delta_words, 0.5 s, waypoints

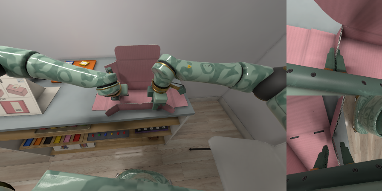R 53 399 260, -10 100 0, 5 1 -100, 31. L -126 415 337, -1 88 48, 100 -1 5, 2. Base. Head 6 52. Camera 446, 0 78 62, 100 0 0

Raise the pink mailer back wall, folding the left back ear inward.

R right 29 up 52 near 31 tipaway 5 ccw 7 close 4 L left 1 down 13 tipnear 1 close 2 B500500500 E500500
